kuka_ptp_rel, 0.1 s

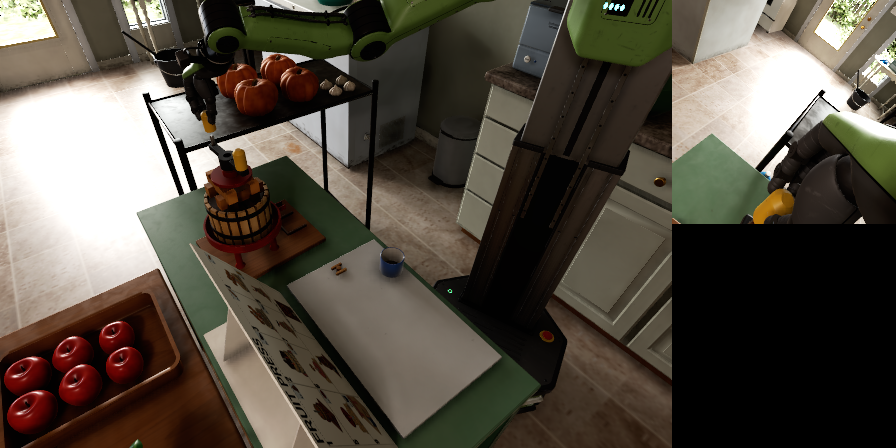R joints 41 48 56 -93 72, 486 -666 367, 3 -1 -100, -22 -98 0, 17, tips 15 29 124, 24 60 125, 6 62 125, -10 43 56. Torso joints 877. Base. Camera 973 2 771, -60 -42 -68, -56 83 -2

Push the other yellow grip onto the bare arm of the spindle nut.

PTP_REL {A1 -0.19, A2 -0.08, A3 0.05, A4 0.07, A5 0.16}
GRIP(1.7)
